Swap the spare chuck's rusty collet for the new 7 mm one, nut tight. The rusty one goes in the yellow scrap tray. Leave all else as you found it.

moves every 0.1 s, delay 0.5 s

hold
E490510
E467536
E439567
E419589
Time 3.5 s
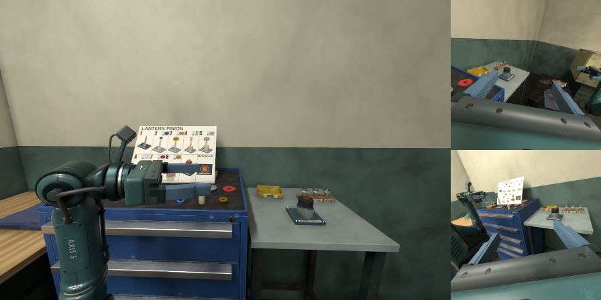C509 R587544266451507587587495549110e600613210 L484528330594507533533503406110e425599311 E517510

E417591
E436570
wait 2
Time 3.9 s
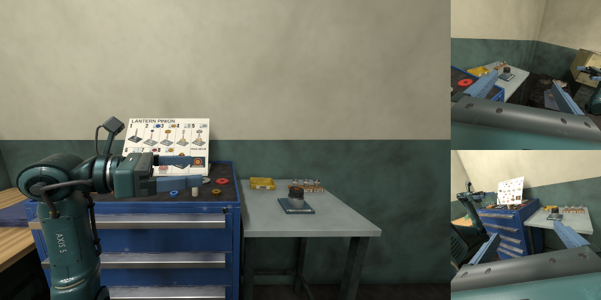C512 R585543270448507585585495553110e601612214 L479527330593507537537503407110e422598308 E515512

hold
hold
hold
hold
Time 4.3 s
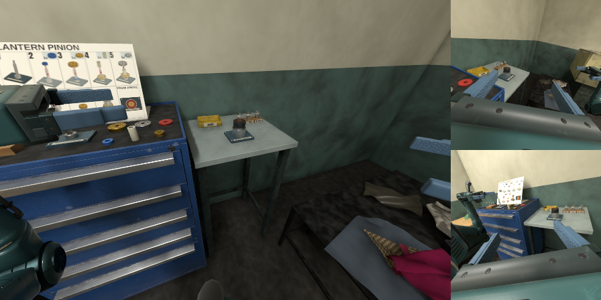C534 R566535299421507561561495579110e600604253 L445519318574507567567503426110e399590278 E494535

hold
R500498500 L500498500
R500491500e500491500 L500491500e500491500
R500482500e500482500 L500482500e500482500
R500477500e501477500 L500477500e500477500
R500477500e502477501 L500477500e499477501
R500479500e500480500 L500480500e500479500
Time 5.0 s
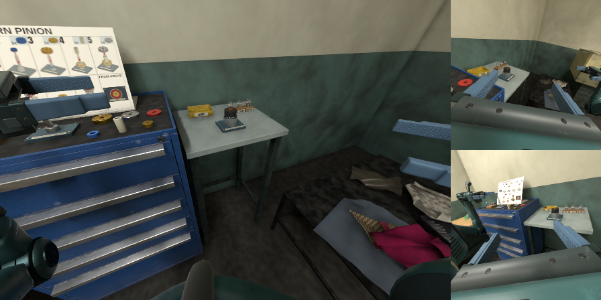C536 R563534302419507558558495581110e599604257 L442518317571507570570503428110e398590275 E493537

R500486500e496485498 L500486500e502486497
hold
hold
R500500500
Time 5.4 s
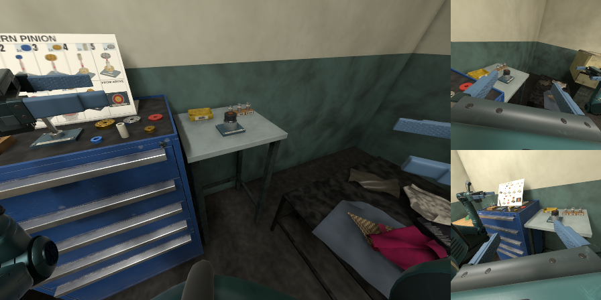C536 R563533302419508558558494581110e600603257 L442517317571507570570503428110e397589276 E493537

hold
hold
R498501507499501499460 L502503503499500502475
R496503515497503497460 L504507507498500504500
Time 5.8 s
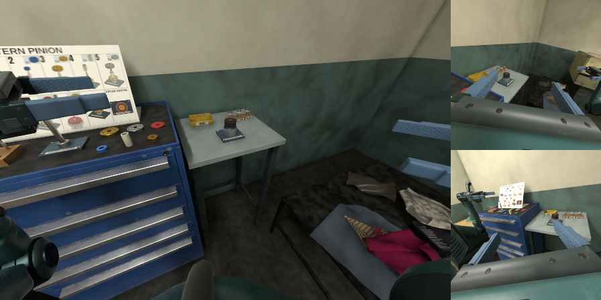C536 R563535302419507558558495581110e599604256 L442519317571507570570503428110e398590275 E493537

R493506525494505496460 L507512513497500507500
R491508532492506495500 L509516517496500510500
R489510540491507493500 L511520521495500512500
R489511545490509492500 L513522524494500513500
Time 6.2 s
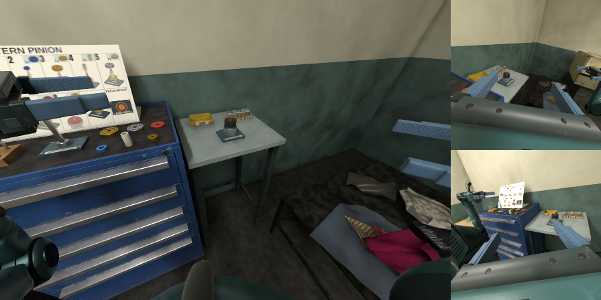C536 R563534302419507558558495581110e599604256 L442518317571507570570503428110e398590275 E493537

R488511547490509492500 L513524526494500514500
R487511547489509492500 L513524526494500515500e503489511
R487511546490509492500 L513524524494500515500
R488511543490508493500 L512522522494500514500
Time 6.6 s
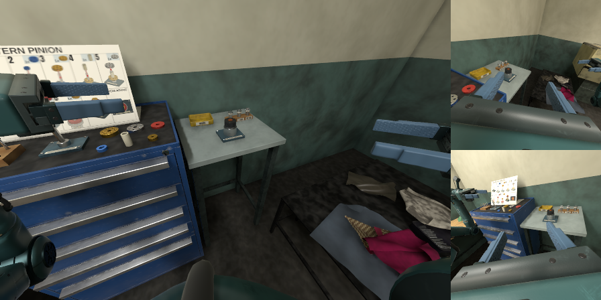C536 R561536310423515562562497578082e604600257 L445522321570515569569506428088e396588276 E493537

R491509535492507494500 L509518519496500511500
R494506526494506496500 L507512514497500508500
R496505521495505497500e504471512 L506510510497500506500
R497504520496504497500e493496524 L505509510497500506500
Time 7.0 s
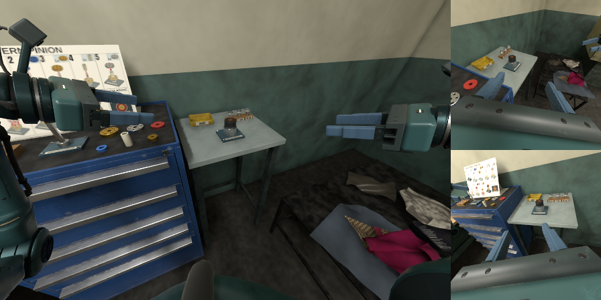C536 R555542332435536567572501570065e616584261 L451534333564538566567515427085e396584279 E493537

R495504522496504497500e484513535 L506510512497500506500
R494506526495505496500e476515543 L507512513497500507500
R492506529494506495500e474509544 L507514514497500508500
R493505524495505495500e478503534 L505511512497500507500
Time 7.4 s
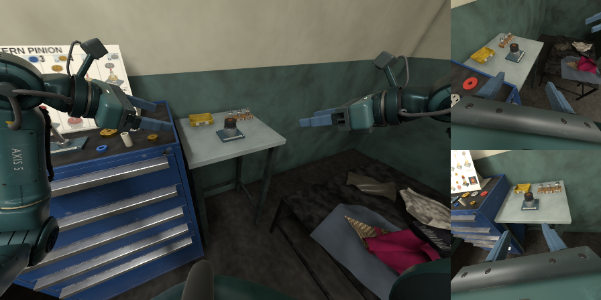C536 R551546347446550568579501562065e625559265 L455542342556553563564521426085e398579283 E493537

R496503515496503497500 L504507508498500505500
R499501506498502499500 L502503503
R500500502500501499500
hold
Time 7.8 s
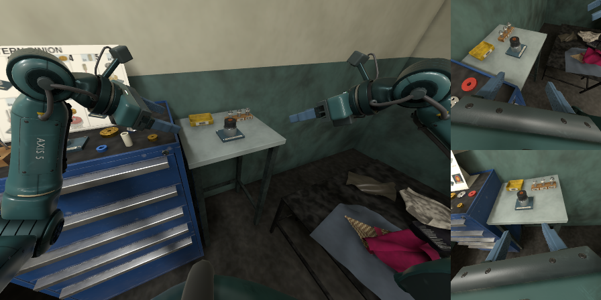C536 R549548357454558567583501556065e618561279 L457546347551561560561523425085e400576286 E493537

hold
hold
L501500500e486489496
L501500500500501500500e473478492
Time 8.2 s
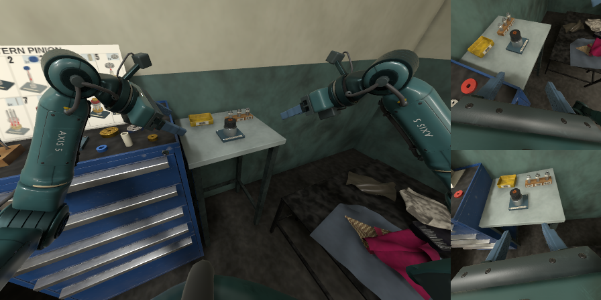C536 R547549364460564565585501552065e612562289 L459550350546567558560525424085e401574289 E493537

Le471473491
L500500500e473473490
R500500500 L501500500500500500500e476471490
L501500499e478470489
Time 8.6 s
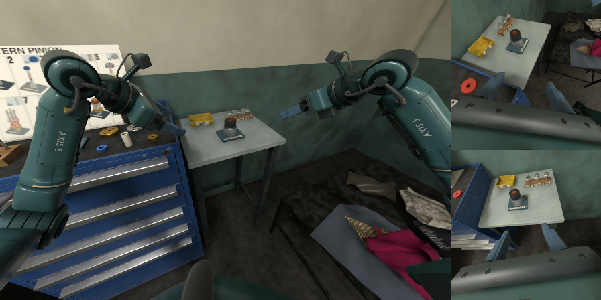C536 R547549364461564566586500551065e611562289 L459550350546567558560525424085e401574289 E493537

Le481470489
Le484470489
L500501499e486471489
Le490471490
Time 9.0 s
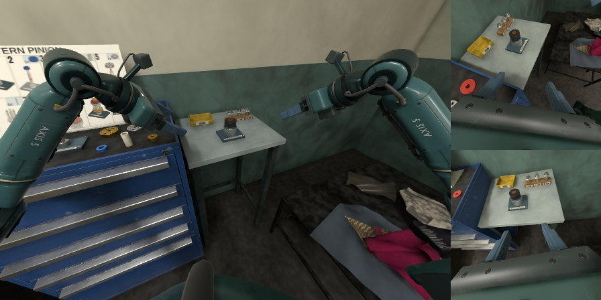C536 R547549364461564566586500551065e612562289 L459550350546567558559526424085e390564285 E493537

Le494482495
hold
hold
hold
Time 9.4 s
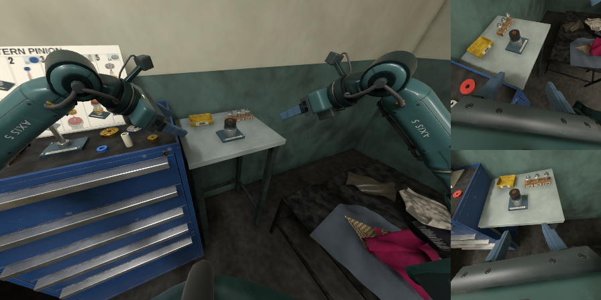C536 R547550364461564566586500551065e612562289 L459550350546567559560526424085e382552280 E493537

hold
B501499501
B505495503
B511490506
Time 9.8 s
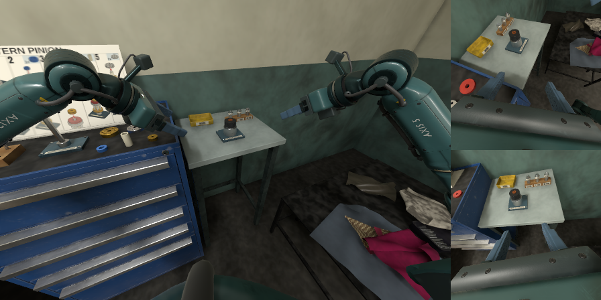C536 R547549364461564566586500551065e612562289 L459550350546567559560526424085e379543277 E493537

B517485510
B522480513
B527476515
B531472517
B535469519
B537467521
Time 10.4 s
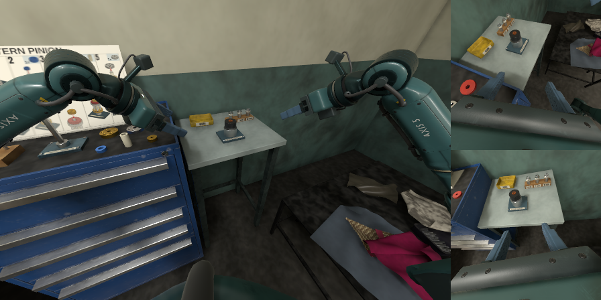C536 R547549364461564566586500551065e612562290 L459550350546567559560526424085e379544278 E493537

B539466523
B540465523
B541464523
B541464523
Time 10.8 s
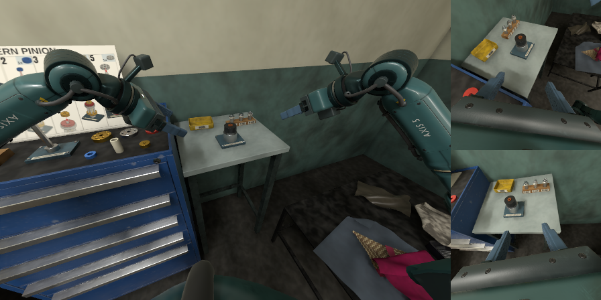C536 R547549364461564566586500551065e612562292 L459550350546567559560526424085e380544279 E493537

B540465523
B538466522
B535469520
B532472518
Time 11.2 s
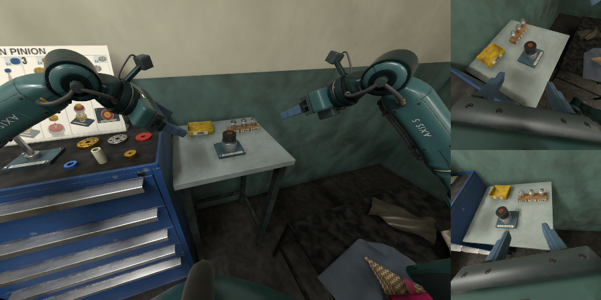C536 R547549364461564566586500551065e612562289 L459550350546567559560526424085e379544277 E493537

B528475516
B523479514
B519483511
B513488508
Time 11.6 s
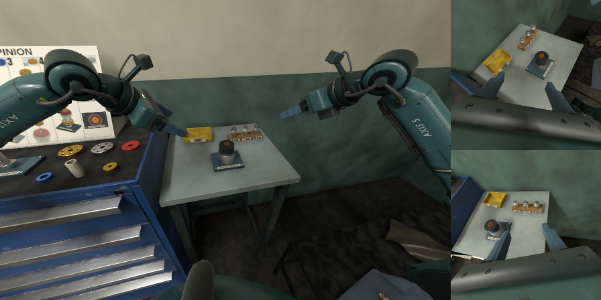C536 R547550364461564566586500551065e611562289 L459550350546567559560526424085e379544277 E493537

B508493505
hold
hold
L503502499499501502500
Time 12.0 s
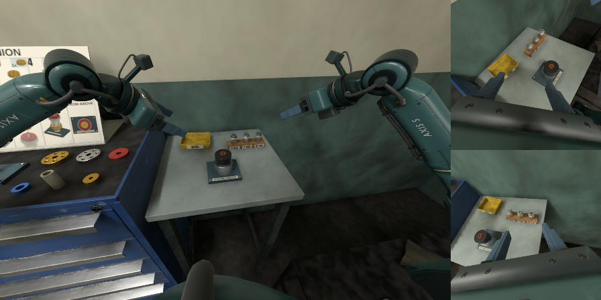C536 R547550364461564566586500551065e611562289 L459550350546567559560526424085e378544277 E493537

L508504499497503504500
L513508499494504507500
L516511499492506509500
L520512498491507511500
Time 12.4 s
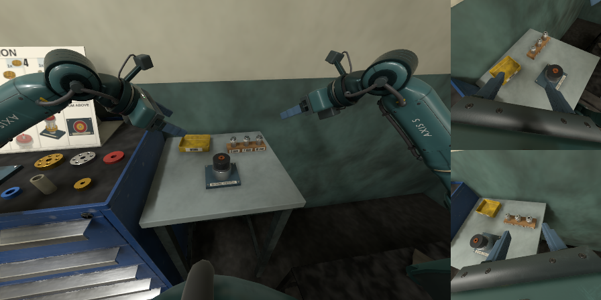C536 R547550364461564566586500551065e611562289 L459550350546567559560526424085e379544277 E493537

L522513498490508513500
L523513498490508514500
L523513498490508513500
L523513497490508513500
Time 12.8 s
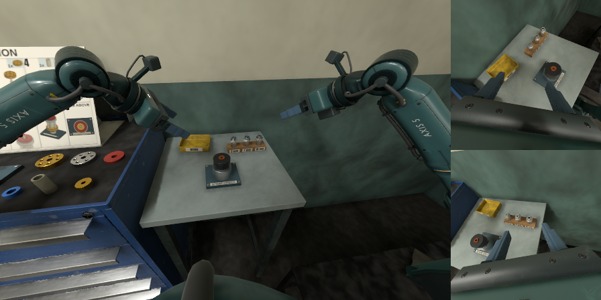C536 R547549364461564566586500551065e612562289 L462552350544572554555525421085e382542281 E493537

L523513497490508513500
L522512498490508513500
L521512498490508513500
L522512498490508513500
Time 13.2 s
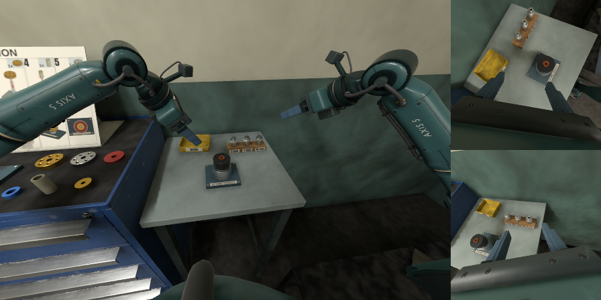C536 R547550364461564566586500551065e611562289 L471557349535586537542522412085e394538291 E493537

L521514498490508513500
L518520499492507511500
L513524499494505508500
L507523499
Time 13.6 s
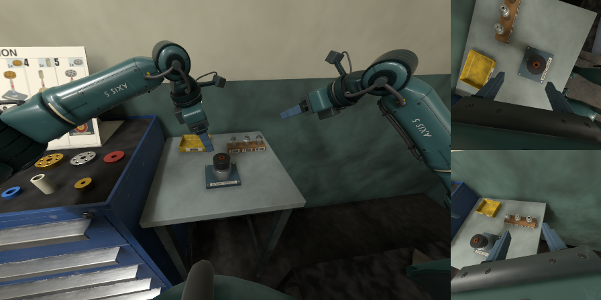C536 R547549364461564566586500551065e611562289 L481563349521596519527513405085e410533299 E493537

L503518499499501501500
L500510500
hold
L500500500
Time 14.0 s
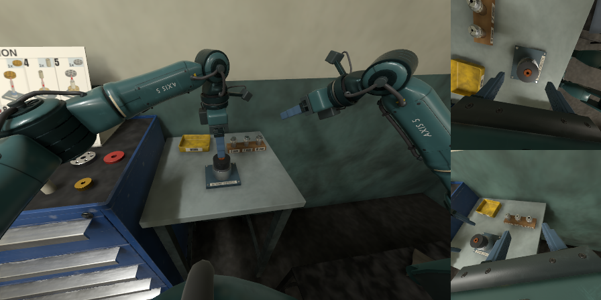C536 R547550364461564566586500551065e611562289 L490569348504600503514503401085e429532304 E493537

hold
L500501500500500500484
L499507500
L497514499
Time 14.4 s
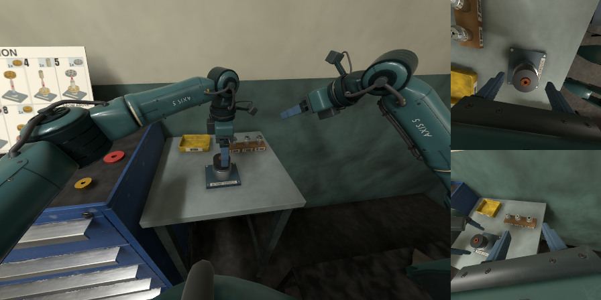C536 R547549364461564566586500551065e612562289 L492577348500600500511500401085e432535304 E493537

L496517498
L497515499
L498509499
hold
L500500500
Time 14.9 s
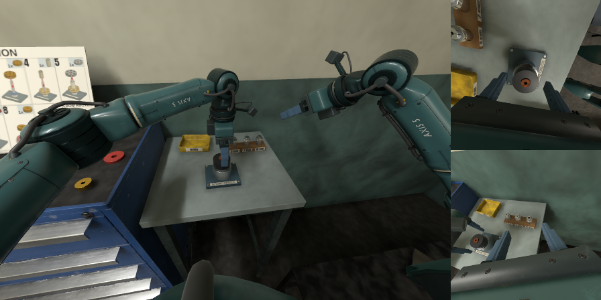C536 R547549364461564566586500551065e612562289 L492578348500600500511500401073e432536305 E493537

hold
hold
hold
L500500500500500500460
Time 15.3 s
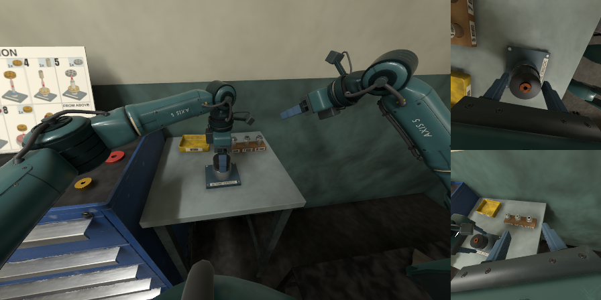C536 R547550364461564566586500551065e612562289 L490584347500600500511500401069e430539305 E493537

L500500500500500500460
L500500500500500500460
L500500499500500500460
L500500499500500500490
L500500499500500500490
L500500499500495500490
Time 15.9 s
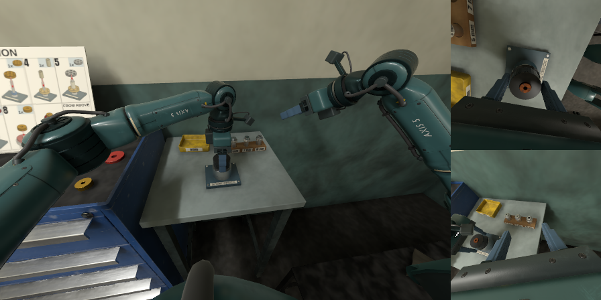C536 R547549364461564566586500551065e612562289 L490584347500600500511500401060e430539305 E493537

L500500499500488500500
L500499499500476500500
L500499499500462500500
L500499499499453500500
L500500499499450500500
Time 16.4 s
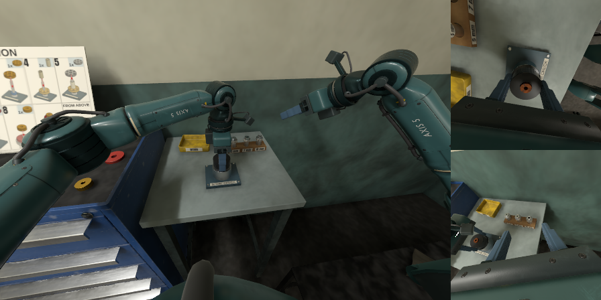C536 R547550364461564566586500551065e612562289 L490584347500600500512500401057e430539305 E493537

L500500499499450500500
L500500499499450500500
L500500499499451500500
L500500499499451500500
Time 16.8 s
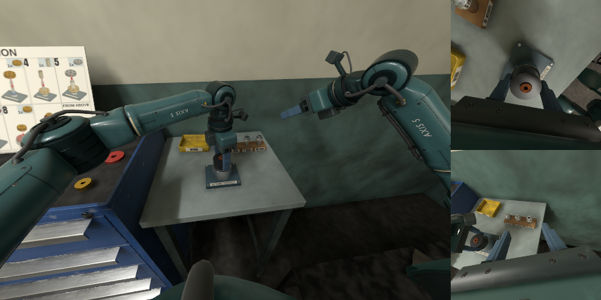C536 R547550364461564566586500551065e612562289 L490584347500600501553500415057e429539304 E493537

L500500499498451500500
L500500499498451500500
L501500499499450500500
L501500499499450501500
